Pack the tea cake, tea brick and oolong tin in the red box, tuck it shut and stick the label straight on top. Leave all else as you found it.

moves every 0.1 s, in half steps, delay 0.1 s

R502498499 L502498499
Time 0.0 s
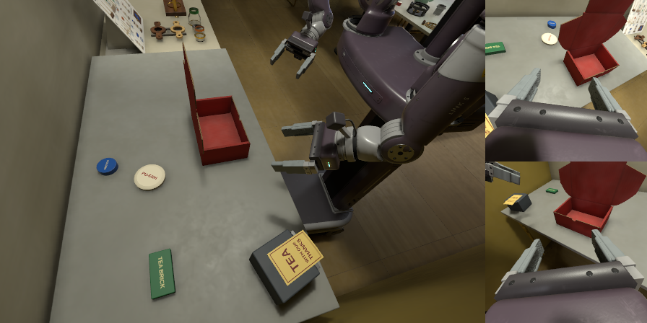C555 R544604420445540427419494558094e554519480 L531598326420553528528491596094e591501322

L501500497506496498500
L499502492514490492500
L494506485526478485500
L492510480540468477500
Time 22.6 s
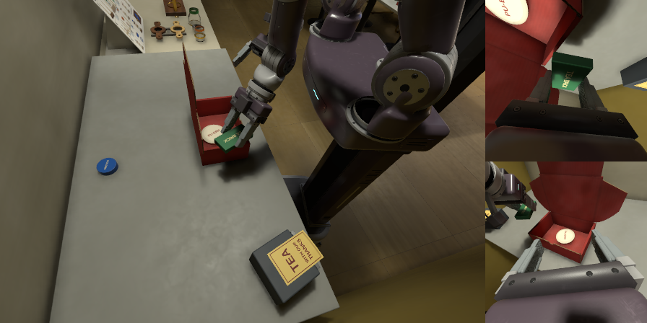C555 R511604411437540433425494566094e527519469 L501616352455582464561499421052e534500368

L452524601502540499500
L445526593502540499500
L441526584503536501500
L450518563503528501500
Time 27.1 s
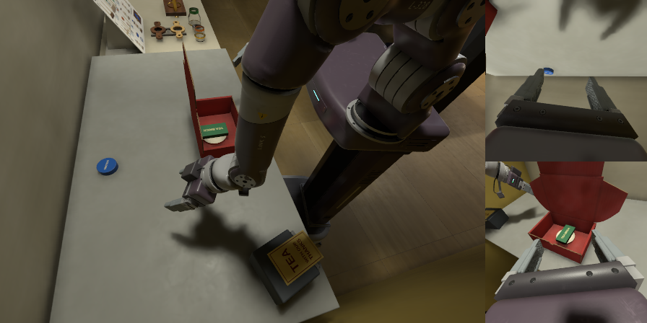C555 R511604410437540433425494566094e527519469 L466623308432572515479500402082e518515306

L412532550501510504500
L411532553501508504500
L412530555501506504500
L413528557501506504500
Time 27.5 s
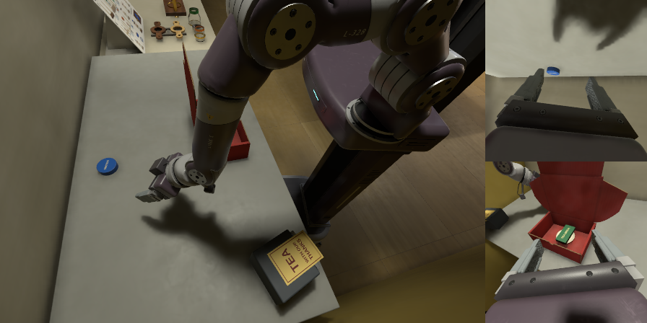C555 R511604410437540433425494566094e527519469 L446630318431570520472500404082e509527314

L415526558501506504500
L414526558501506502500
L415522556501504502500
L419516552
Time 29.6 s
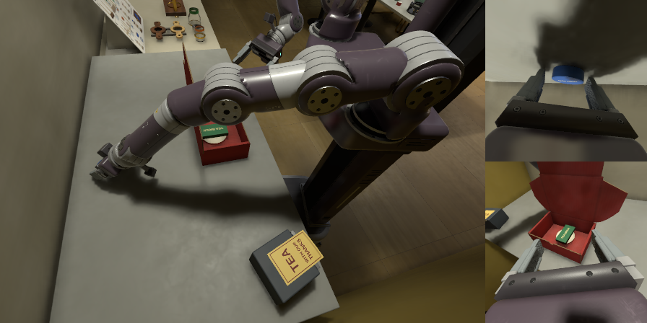C555 R511604410437540433425494566094e527519470 L406646340431568525467500406078e500564328

hold
L502498499500500500496
hold
L504496499501500502496
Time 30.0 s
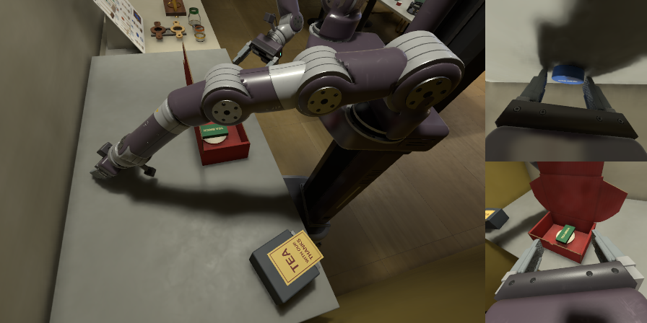C555 R511604410437540433425494566094e527519470 L406647340431569524466500406070e500564328

hold
L504498500500500500496
L504500500
L502498499500500500496
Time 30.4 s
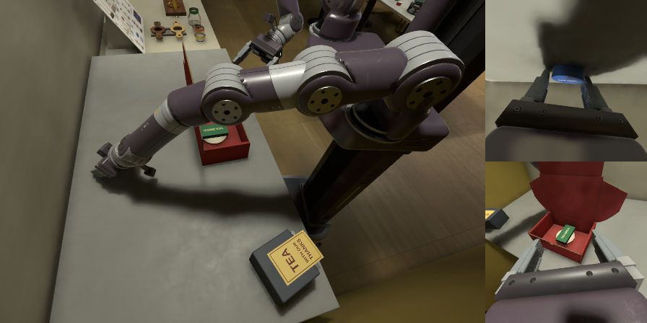C555 R511604410437540433425494566094e527519470 L406647340431568524467500406062e500564328

hold
L504496499500500500496
hold
L502496499500500500496
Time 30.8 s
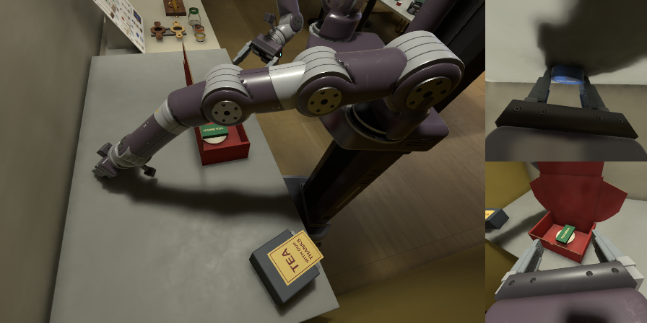C555 R511604410437540433425494566094e527519470 L406647340431568524466500406055e500564328

hold
hold
L504494500
L504482500
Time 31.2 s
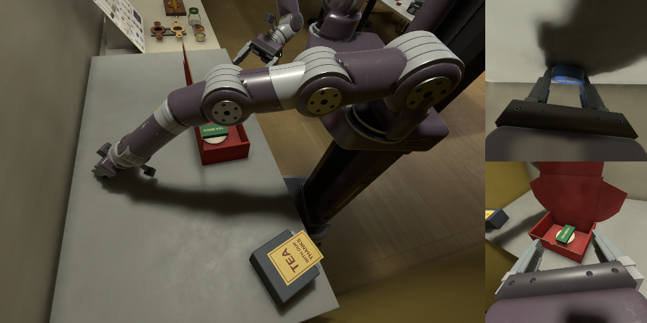C555 R511604410437540433425494566094e527519470 L406647340431569524466500406055e500564328

L506468498501498502500
L520456485500494500500
L536448471500488500500
L557448454502480499500
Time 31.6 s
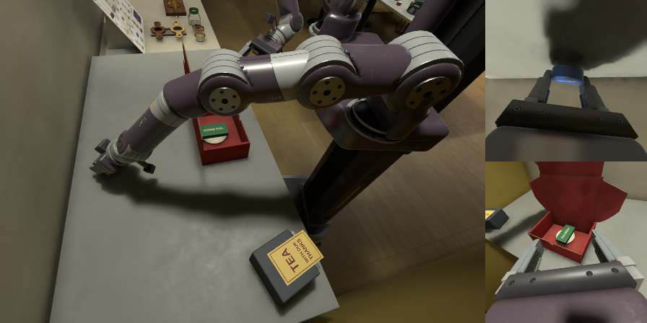C555 R511604410437540433425494566094e527519470 L408639338430568522470500405055e499550327

L571454441501474497500
L575456435499472498500
L574454432499472498500
L570452433499470498500
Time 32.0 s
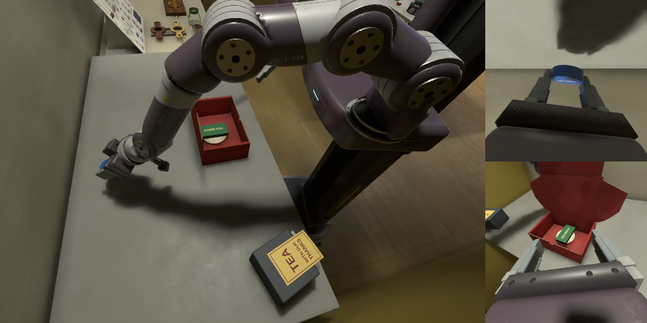C555 R511604410437540433425494566094e527519470 L422629325427568509488500401055e505531323

L569448436499470498500
L571446439499470498500
L571444441500468500500
L573442447500464500500
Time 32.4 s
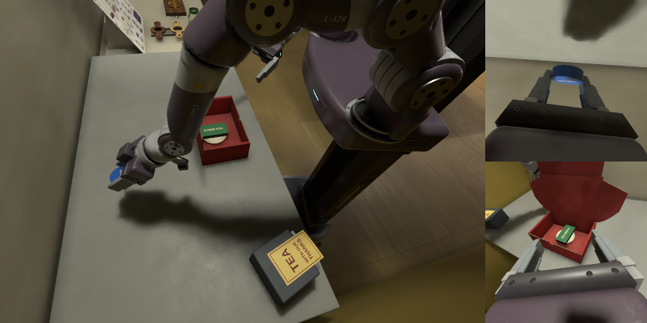C555 R511604410438540433425494566094e527519469 L437618312427568492511500401055e513516321

L576440454499464498500
L581438465499462498500
L584438477498460501500
L582442495498460501500
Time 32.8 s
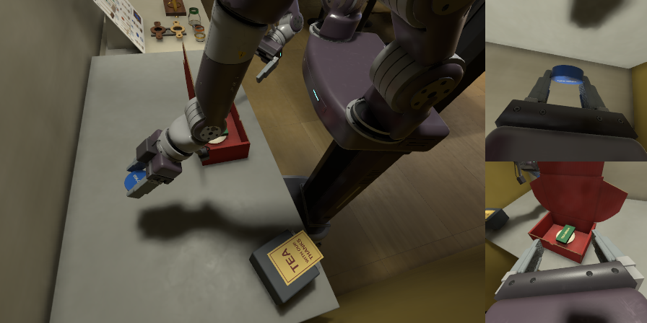C555 R511604410438540433425494566094e527519469 L454605303432568473537500407055e523501323

L575450509499462498500
L557462514499470498500
L539476512500480500500
L519488505
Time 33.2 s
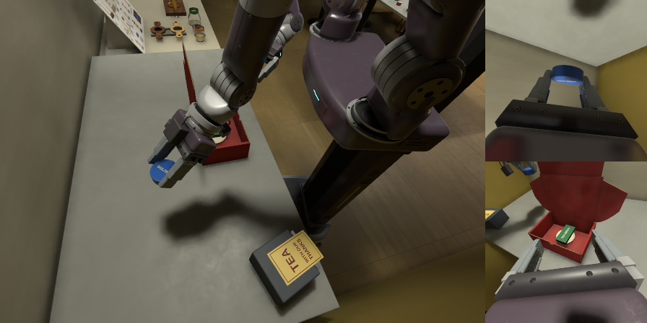C555 R511604411437540433425494566094e527519469 L468596305441568457558500419055e529492330

hold
hold
hold
B499499501
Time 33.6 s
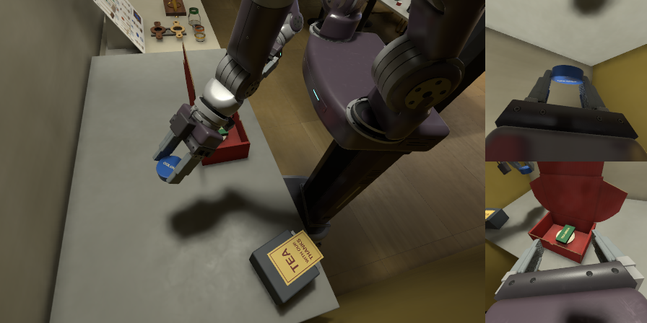C555 R511604410437540433425494566094e527519469 L470595305442568456560500420055e530492331

B495493507
L503498501 B487483518
B479471530
B472461540
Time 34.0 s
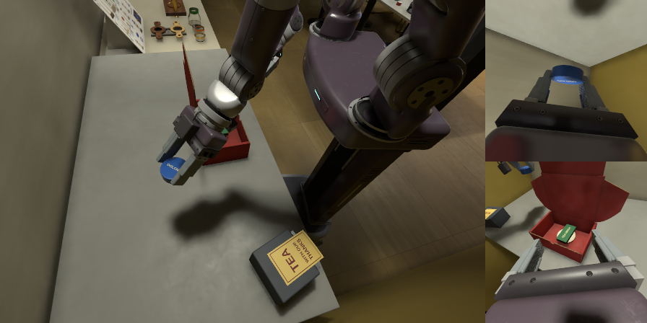C555 R513604411440541431423494563094e527519473 L475596304443569454563500422055e537492335

B468455546
B467453548
B469455545
B474463538
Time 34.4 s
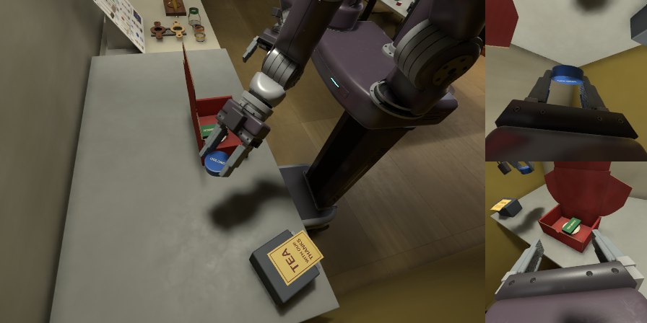C555 R522604422450540423415494552094e527519484 L500595311450568447573500432055e556492348

B480473529
B489486516
hold
hold
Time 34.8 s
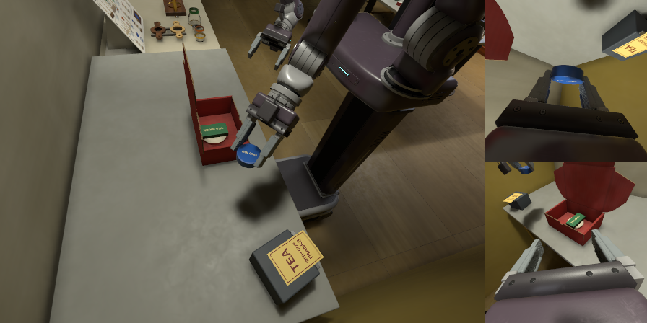C555 R526604428456540420411494546094e526519487 L512595316454568443578500437055e563492354

hold
hold
hold
hold
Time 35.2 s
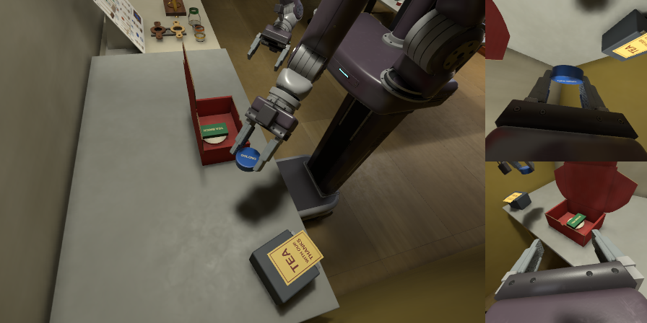C555 R525604426456540420411494546094e526519488 L511595314454568443578500437055e563492354

hold
hold
R491498499504494509500 L495508515500504500500
R477498503506486521496 L488516535500508500500
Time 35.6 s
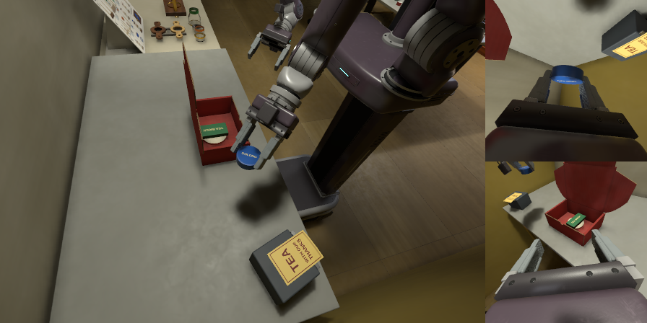C555 R525604427456540420411493546094e526518487 L511595315454568443577500437055e562492355

R460498507510476537500 L477530561500516500500
R445498509514468550500 L469542584500522500500
R438498507515462559496 L463544597501526502500
R438496506516462561500 L463544601503528501500
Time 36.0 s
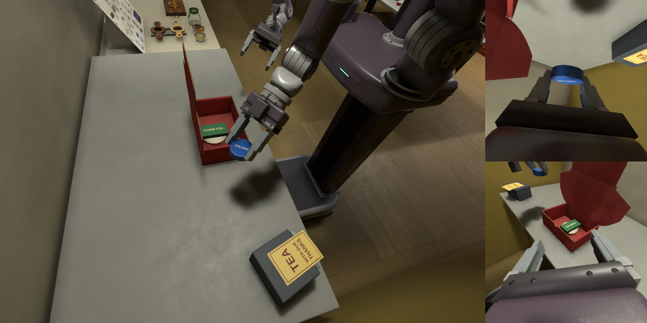C555 R515604428461535415411462525086e524517484 L505603329447568449569499428055e556499363

R439496505516462561496 L463542606502528499500
R441496502515462563500 L463540607500530500500
R442496502514462561496 L463536606501532502500
R444498501514462561500 L460536604503532501500
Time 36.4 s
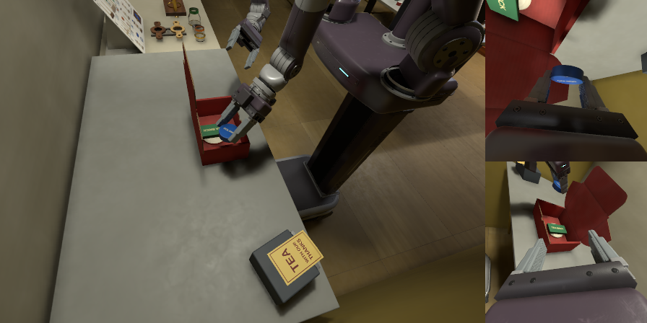C555 R501603429473529408435424495078e520518481 L496612352438568461553499415055e550508374

R447498497514462561496 L460538600502530499500
R449498497514460561500 L462538593502530499500
R451500496514460561496 L469530573503524501500
R453500495511462560500 L480520547503516501500
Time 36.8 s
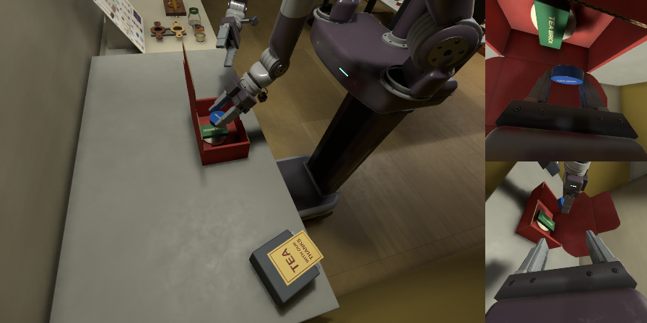C555 R489603429488530405481406473070e516521477 L487621373431568475533499406055e547516383

R454500493511460560496 L493510525
R457502494511460560500
R458502493511460560496
R460502490511458560500
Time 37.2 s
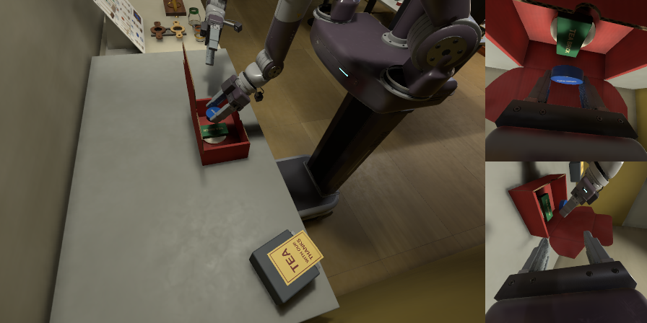C555 R479604428503536407533412467062e512525473 L485623378430568479529500404055e547518384

R460500490510458558496
R461500490510456558500
R465502488510456558496
R466500486510456558500
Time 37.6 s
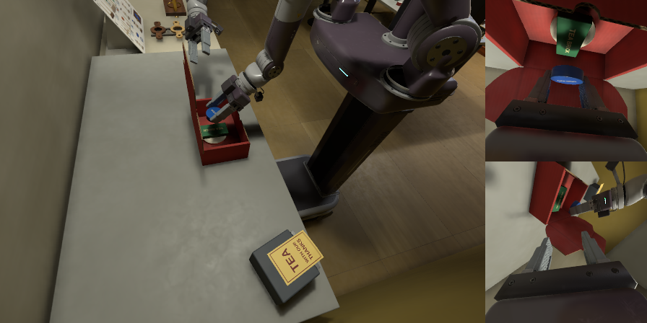C555 R470604426515547413577439480054e509529468 L485623378430568479529500404055e547518384

R465498484510456558496
R465498484512454556500
R472498483511454554496
R474496484509458550500
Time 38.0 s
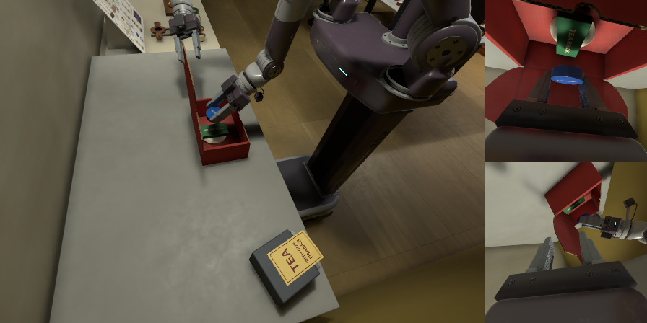C555 R462605423520561424597478508046e507531462 L485623378430568479529500404055e547518384

R481494486509468538496
R489494489506480526500
R495496493503490514496
hold
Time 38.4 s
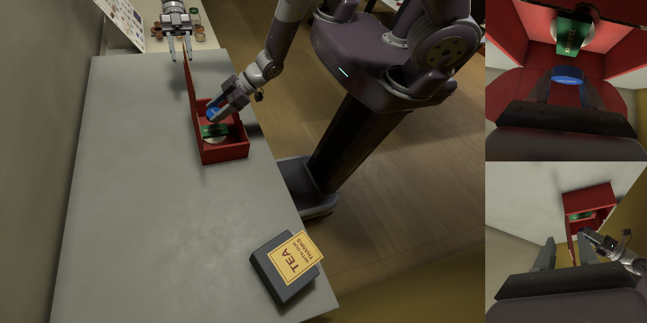C555 R458604420519570432596502529038e507530458 L485623378430568479529500404055e547518384

R504498499500500500496
hold
hold
hold
R504496499
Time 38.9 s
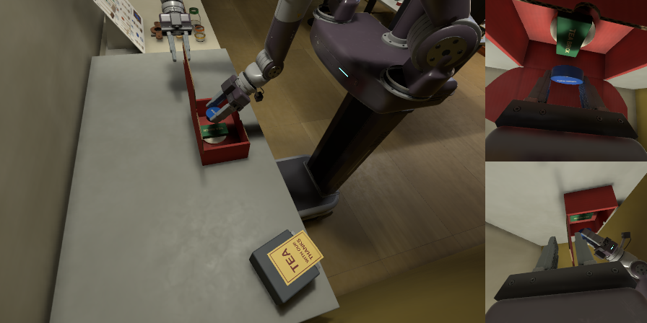C555 R458604420519571432596502529034e507530458 L485623378430568479529500404055e547518384

R506496498 L503496497
hold
hold
L502498499
hold
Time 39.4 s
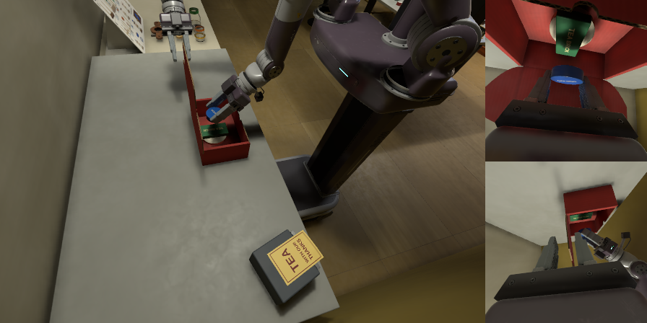C555 R458604420519571432596502529034e507529458 L485623377430568479529500404055e547517384

L502506499
L501522502
L501540502
L502558499
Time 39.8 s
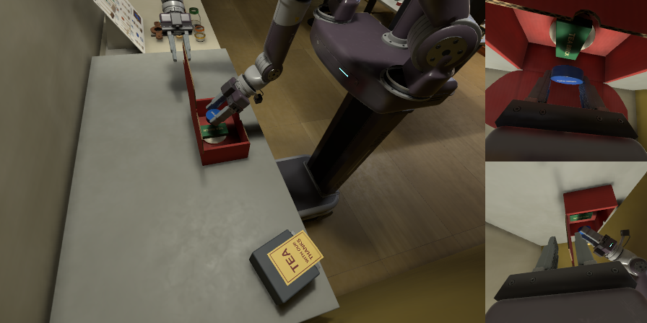C555 R458604420519571432596502529034e507529458 L485628378430568479529500404055e545522385

L504560499
L504546499
L504524499500500500518
L504508499
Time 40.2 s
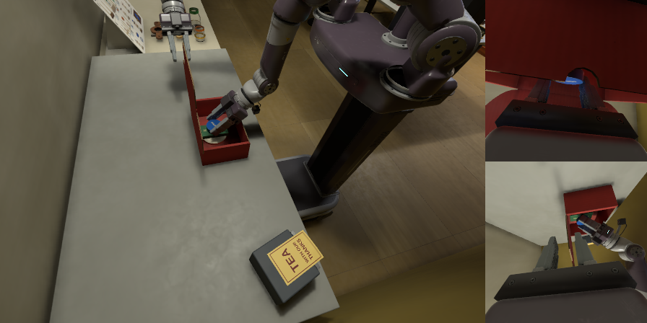C555 R458604420519571432596502529034e507529458 L485638378430568479529500404056e543532386

hold
hold
L504492500
L507476501
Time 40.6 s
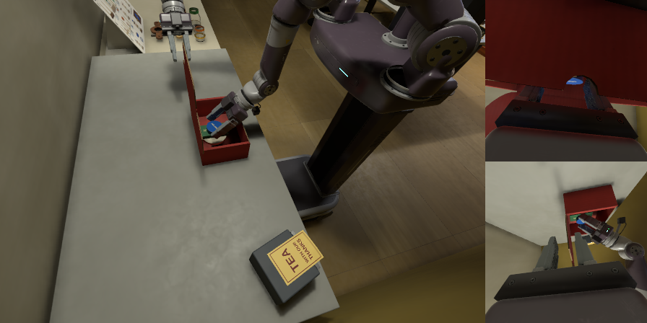C555 R458604420519571432596502529034e507529458 L485638378430568479529500404073e543531386

L513454501500502500500
L519430499500506500500
L523426487500516500496
L521442466500532500500
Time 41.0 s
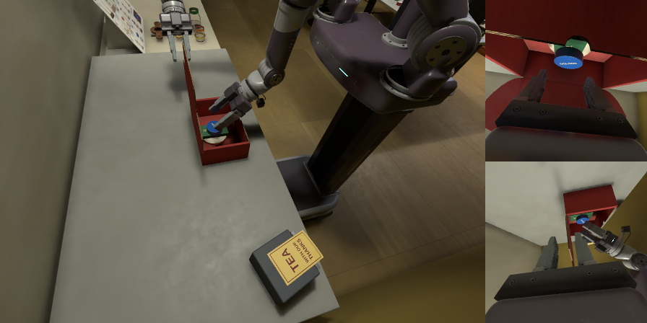C555 R458604420519570432596502529034e507529458 L488625377429568483523500403068e547519383

L521458446500546500496
L526468431501554497500
L529470422501556497496
L531470416500556500500
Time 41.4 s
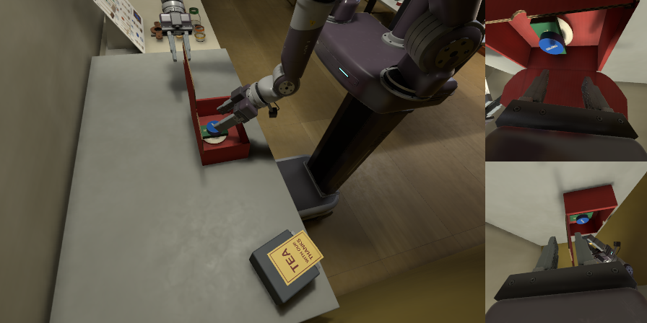C555 R458604420519571432596502529034e507529458 L493617364428569510485500401060e551510359

L530470415500556500496
L528468409500558500500
L522470409500558500496
L513474413499556498500
